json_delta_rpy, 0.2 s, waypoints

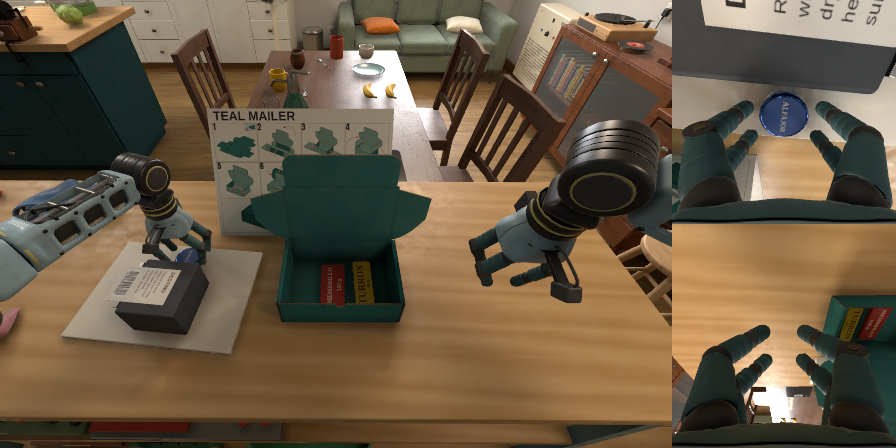R 404 -249 203, 18 0 -98, 0 100 0, 27, tips 19 -22 131, 19 22 131, -19 22 131, -19 -22 131. L 558 338 40, -1 0 -100, 1 100 0, 64, tips 18 41 131, 19 -39 131, -19 -39 131, -19 39 131. Base. Head 0 47. Camera 134 0 593, 68 0 -73, 0 -100 0

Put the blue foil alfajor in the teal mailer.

{"right": {"position": {"x": -0.2, "y": -0.2, "z": -0.1}, "rotation": {"roll": 0.0, "pitch": -0.1, "yaw": 0.0}, "grip": 0.25, "thumb": {"thumb_x": 0.0, "thumb_y": -0.2, "thumb_z": 0.0}, "index": {"index_x": 0.0, "index_y": 0.6, "index_z": 0.2}, "middle": {"middle_x": 0.0, "middle_y": 0.2, "middle_z": 0.2}, "ring": {"ring_x": 0.0, "ring_y": -0.4, "ring_z": 0.1}}, "left": {"position": {"x": -0.7, "y": 0.4, "z": -15.5}, "rotation": {"roll": 0.1, "pitch": -0.2, "yaw": 0.0}, "grip": 0.60, "thumb": {"thumb_x": 0.0, "thumb_y": 0.8, "thumb_z": 0.0}, "index": {"index_x": 0.0, "index_y": -2.6, "index_z": -0.1}, "middle": {"middle_x": 0.0, "middle_y": -2.5, "middle_z": -0.1}, "ring": {"ring_x": 0.0, "ring_y": 2.6, "ring_z": -0.1}}, "base": {"forward": 0.0, "left": 0.1, "turn_left": 0.0}}
